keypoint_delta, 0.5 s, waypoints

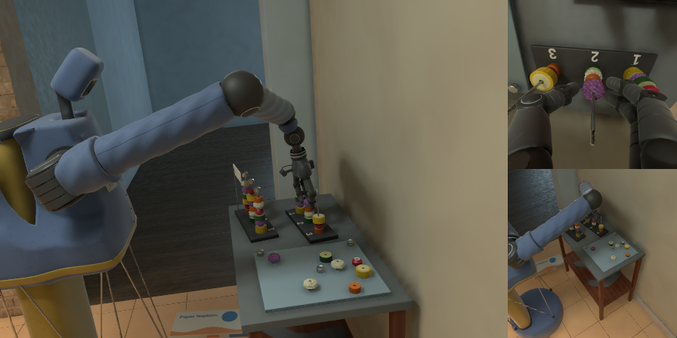R 151 628 1500, 14 99 3, -24 1 97, 45, tips 0 -34 177, 15 33 178, -15 33 178. Base. Camera 736, -3 31 95, 100 9 0

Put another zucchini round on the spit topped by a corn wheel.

R492444498502500496499500505t500500500i500500500m500500500
